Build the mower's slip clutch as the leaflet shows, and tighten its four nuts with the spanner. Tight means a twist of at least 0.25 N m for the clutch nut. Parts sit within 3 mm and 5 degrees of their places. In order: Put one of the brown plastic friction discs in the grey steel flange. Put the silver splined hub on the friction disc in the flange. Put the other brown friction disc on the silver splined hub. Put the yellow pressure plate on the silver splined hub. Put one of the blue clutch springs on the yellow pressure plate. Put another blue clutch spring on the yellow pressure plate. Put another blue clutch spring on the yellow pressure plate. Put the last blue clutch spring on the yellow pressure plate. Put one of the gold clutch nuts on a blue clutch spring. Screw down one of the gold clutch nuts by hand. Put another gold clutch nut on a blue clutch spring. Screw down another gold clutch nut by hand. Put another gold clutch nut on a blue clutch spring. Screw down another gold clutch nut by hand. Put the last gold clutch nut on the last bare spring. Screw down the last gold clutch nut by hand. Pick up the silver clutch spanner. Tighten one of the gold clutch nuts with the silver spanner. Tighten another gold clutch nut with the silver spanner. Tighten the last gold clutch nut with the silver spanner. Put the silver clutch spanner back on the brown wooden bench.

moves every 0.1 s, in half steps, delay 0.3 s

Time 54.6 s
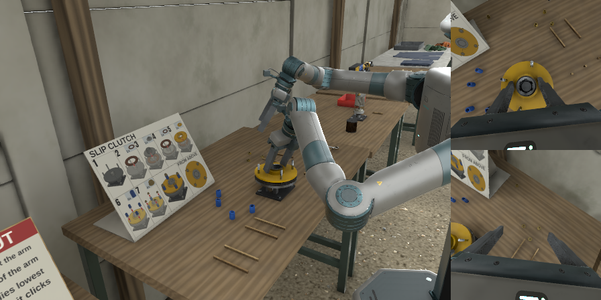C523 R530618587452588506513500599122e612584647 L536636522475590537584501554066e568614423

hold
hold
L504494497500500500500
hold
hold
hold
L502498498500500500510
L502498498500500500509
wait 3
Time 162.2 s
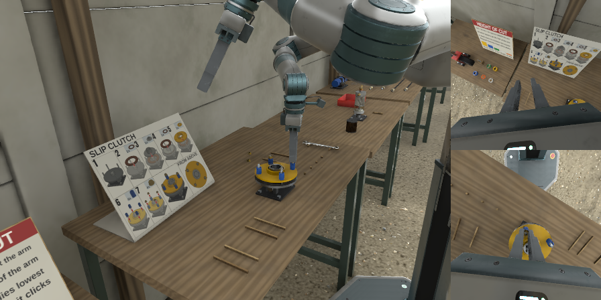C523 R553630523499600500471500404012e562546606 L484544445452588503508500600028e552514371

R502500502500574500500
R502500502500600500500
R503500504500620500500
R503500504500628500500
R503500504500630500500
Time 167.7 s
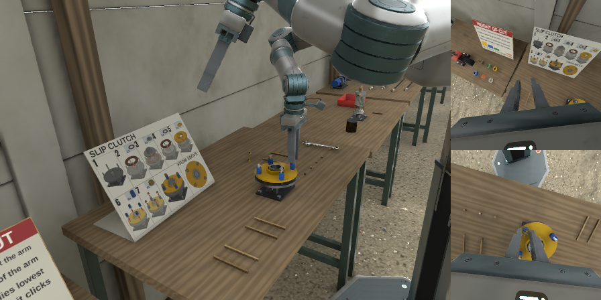C523 R553630523500600499469499405022e557536604 L484544445452588503508500600028e552514371

R502498500500366502500
R502498502500394500500
R502498502500436500500
hold
hold
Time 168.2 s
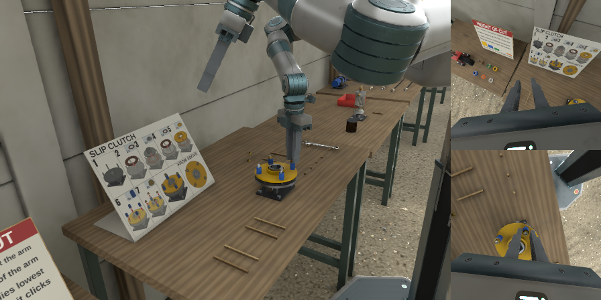C523 R553630523500600499561500421022e552525599 L484544445452588503508500600028e552514371

hold
R504498501500500502487
hold
R504500501
hold
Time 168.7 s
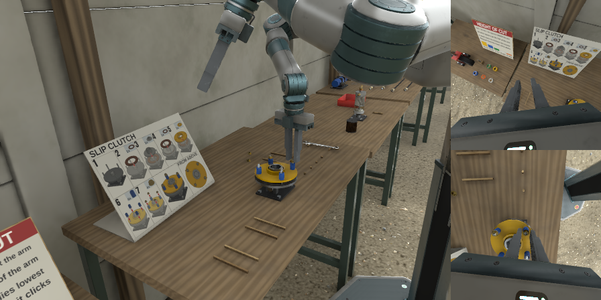C523 R553630523500600500569500428021e552524599 L484544445452588503508500600028e552514371

hold
R504500501500528498496
R504500501500572498500
R504500501500610498500
R502500502500630500500e518542519
R502500502500636500500
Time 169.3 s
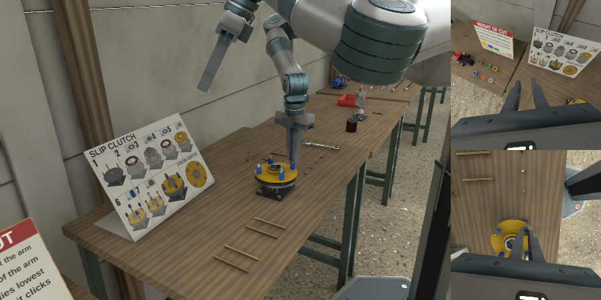C523 R553630523499600500567500426012e552525599 L484544445452588503508500600028e552514371

R502500502500636500500
R502500502498636500500
R502500502498636500500
R502500502498636500500
R502500502500636498500e524548512
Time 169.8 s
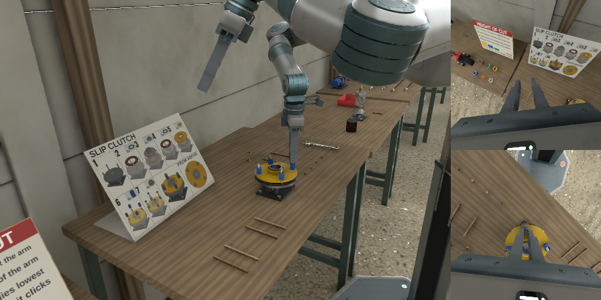C523 R553630523500600500484500401012e555534602 L485544445452588503508500600028e552514371

R502500502500636498500
R502500502500636500500
R505500503500634500500
R505500503500634500500
R505500503498636500500e527546505
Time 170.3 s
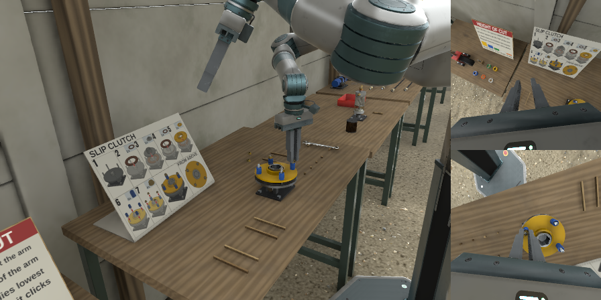C523 R553630523500600500404500470012e562547606 L484544445452588503508500600028e552514371

R505500503500636500500
R505498503500636500500
R505498503500636498500
R504498501500636498500
R504498501500636498500
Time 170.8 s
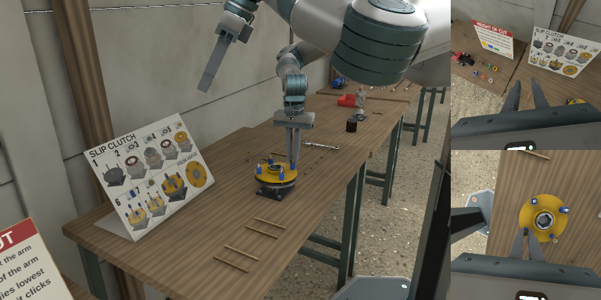C523 R552630523500600500424500565012e568557606 L484544445452588503508500600028e552515371

R504498501500634500500
R504498501500634500500e533548490
R504498501500634500500
R504498501500636500500
R504498501498636498500
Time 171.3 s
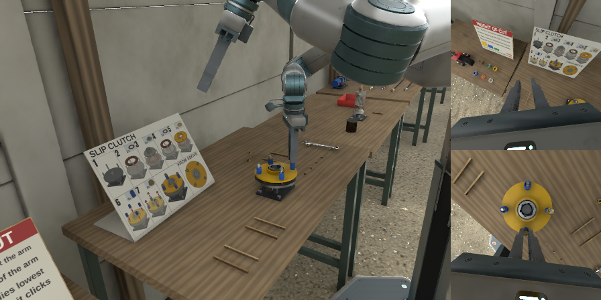C523 R552630523500600500514500599012e575569605 L484544445452588503508500600028e552514371

R504498501498636500500
R504498501498608500500
R504498501500564500500
hold
hold
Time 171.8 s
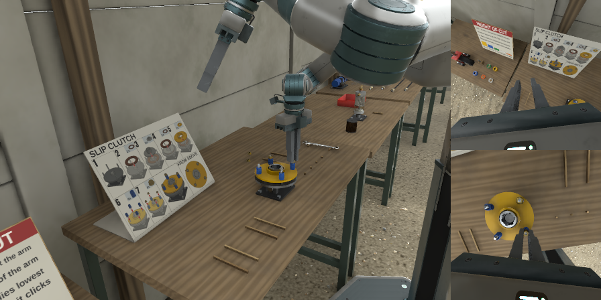C523 R553630523499600499591501541012e584580601 L484544445452588503508500600028e552514371

hold
R504498501500498498510
hold
hold
R502498500500472502500e474470513
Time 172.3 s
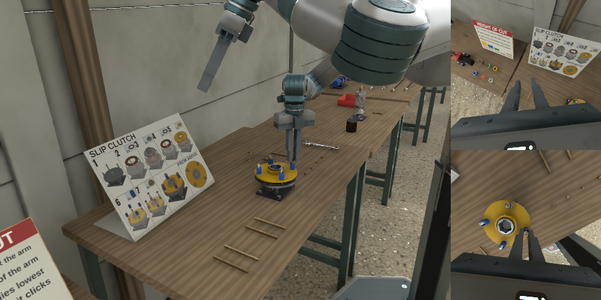C523 R553630523499600499597501524013e585582600 L484544445452588503508500600028e552514371

R502500498500428502500e453440524
R500498500500390502500
R500498502500372500500
R503498504500366500500
R502498502500366500500
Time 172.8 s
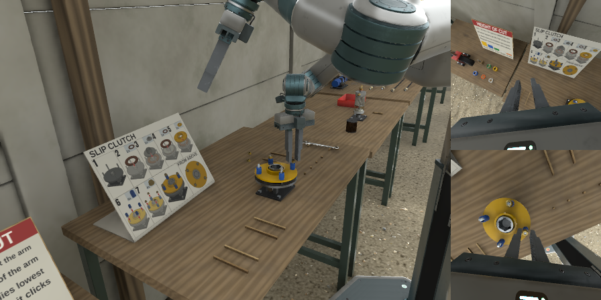C523 R553630523499600500589501546022e579574603 L485544445452588503508500600028e552514371

R504498501500364500500
R502498502500364500500e463442508
R502498502500366500500
R502498502500372500500
R502498502500374500500e478464502
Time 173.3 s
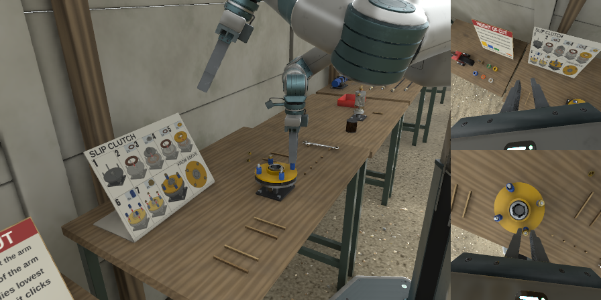C523 R553630523500600500510500600022e572563606 L485544445452588503508500600028e552514371

R502498502500372500500
R502498500500368500500
R502498502500366500500
R502498502500364500500
R502498502500364500500
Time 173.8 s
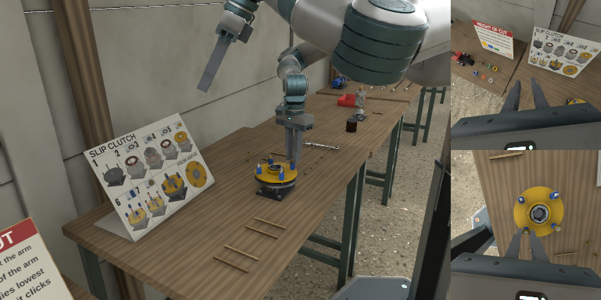C523 R553630523500600500424500565022e566553606 L484544445452588503508500600028e552514371

R502498500500364500500
R504498499500364500500e472448489
R502498502500364500500
R502498502500364500500
R502498502500366500500
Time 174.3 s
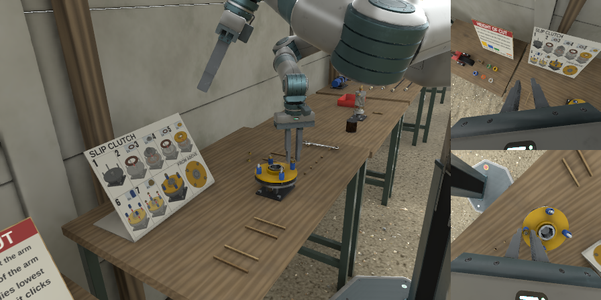C523 R553630523500600500405500470022e560543605 L484544445452588503508500600028e552515371

R502498502500366500500
R502498502500366500500e476448480
R502498502500364500500
R502498502500364502500
R502498502500364502500
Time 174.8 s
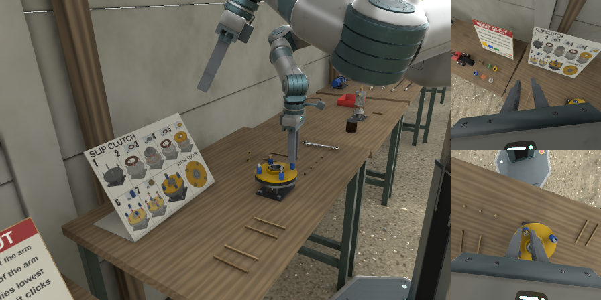C523 R553630523500600500474500403022e555533603 L484544445452588503508500600028e552514371

R502498502500384502500
R502498502502428500500
R502498502502468500500
hold
hold
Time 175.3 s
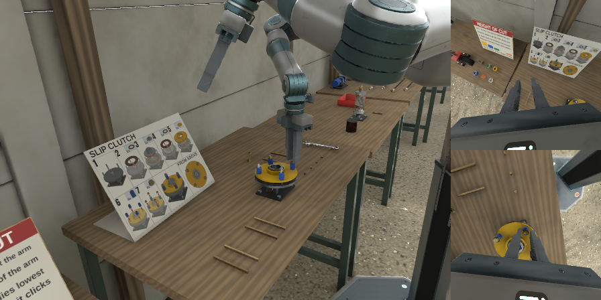C523 R553630523500600499559500419022e552525599 L484544445452588503508500600028e552514371

hold
R504500501500500500487
hold
hold
hold
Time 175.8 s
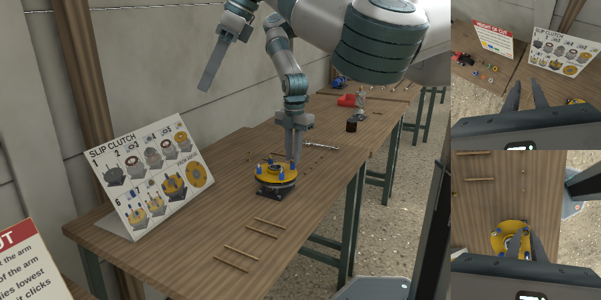C523 R553630523500600500569500428012e551523598 L484544445452588503508500600028e552514371

R504500501498520500496
R504500501498562500500e508518513
R504500501498604500500
R504500501500628498500
R502500502500634498500
R502500502500636498500
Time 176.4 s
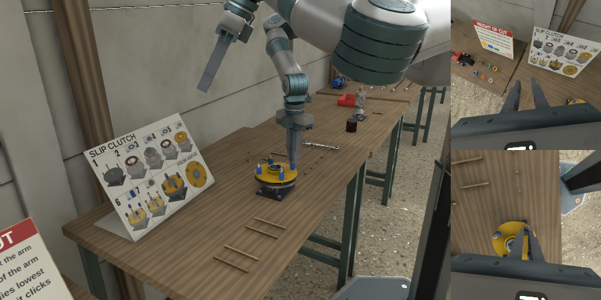C523 R553630523499600500546500411012e552526599 L484544445452588503508500600028e552514371

R502500502498636500500
R502500502498638500500e523548518
R502500502498638500500
R502500502500636498500
R502500502500636498500
